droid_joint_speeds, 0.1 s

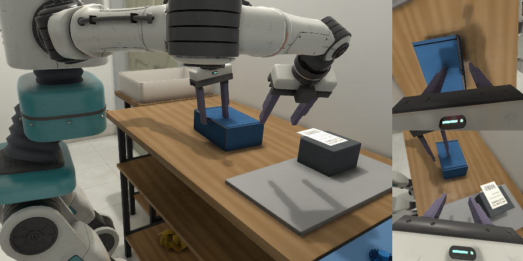R joints 103 70 -107 88 -52 66 -59, 512 -300 944, 18 59 -79, 93 -36 -5, 70. L joints 80 8 -82 83 71 -93 -15, 492 -19 864, 15 0 -99, -99 -1 -15, 71. Torso joints 321. Base. Camera -17 -884 1189, 43 83 -35, 89 -45 3

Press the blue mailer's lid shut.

[-0.11, -0.44, 0.15, -0.74, 0.07, 0.85, -1.21, 0.45, -0.02, -0.02, -0.01, -0.05, -0.02, 0.03, -0.03, 0.45, 0.000, 0.000, 0.000, 0.00]
